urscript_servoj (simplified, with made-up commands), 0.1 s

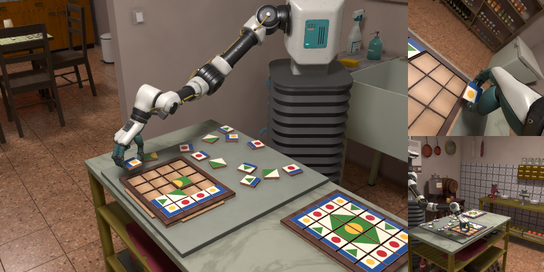R joints 32 43 59 21 -63 27, 506 -655 78, 0 0 -100, 71 -70 0, 46, tips 15 17 124, 24 78 126, 7 78 125, -9 40 58, -21 41 52. Torso joints 369. Base. Camera 1665 -303 751, -89 -8 -45, -7 100 -3
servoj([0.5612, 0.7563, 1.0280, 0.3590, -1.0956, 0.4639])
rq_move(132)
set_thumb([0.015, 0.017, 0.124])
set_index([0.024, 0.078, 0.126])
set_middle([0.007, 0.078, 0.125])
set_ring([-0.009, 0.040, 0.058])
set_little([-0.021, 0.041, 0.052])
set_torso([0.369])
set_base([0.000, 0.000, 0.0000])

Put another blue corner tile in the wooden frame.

servoj([0.6692, 0.6693, 0.9036, 0.2240, -1.0706, 0.4962])
rq_move(172)
set_thumb([0.015, 0.028, 0.123])
set_index([0.023, 0.073, 0.125])
set_middle([0.006, 0.072, 0.124])
set_ring([-0.010, 0.041, 0.057])
set_little([-0.021, 0.041, 0.051])
